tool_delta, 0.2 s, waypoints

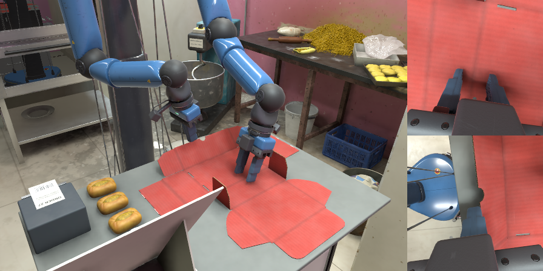R -36 509 870, 19 97 17, 64 1 -77, 0. L 118 554 743, -25 95 -19, -58 1 81, 39. Base. Camera 604, 0 50 87, 100 0 0

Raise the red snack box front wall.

R502534490499499500500 L498503507499500500501 B501500500
